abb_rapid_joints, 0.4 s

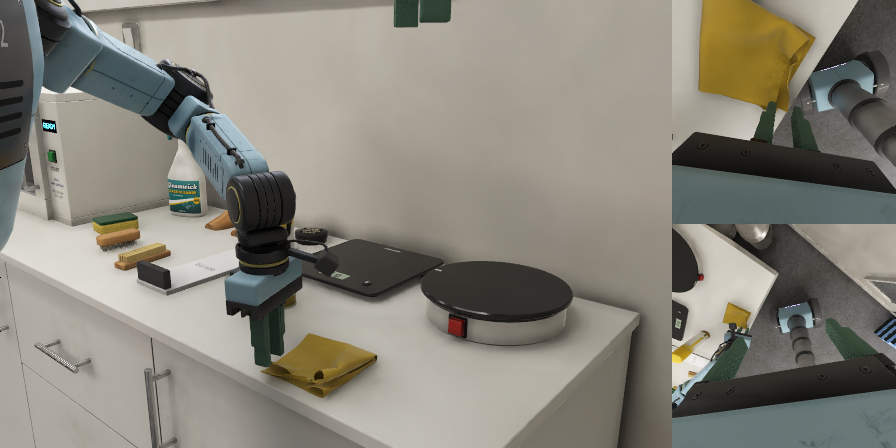R joints 119 4 -92 75 -62 97 -108, 420 37 459, 0 0 -100, 0 -100 0, 110. L joints 45 67 -84 126 53 -74 35, 277 290 41, 1 3 -100, -50 -87 -3, 23. Torso joints 442. Camera 325 -475 432, 5 96 -27, 100 -6 -1
T_ROB_R: MoveAbsJ [118.8,4.3,-92.2,75.1,-62.1,97.2,-108.0], vmax, fine, tool0;
T_ROB_R: g_MoveTo 110.0;
T_ROB_L: MoveAbsJ [45.4,67.1,-84.5,126.3,52.5,-73.7,34.6], vmax, fine, tool0;
T_ROB_L: g_MoveTo 22.6;
Set_torso [442.4];

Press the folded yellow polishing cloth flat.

T_ROB_L: MoveAbsJ [45.7,65.2,-86.5,126.5,48.5,-75.6,43.9], vmax, fine, tool0;
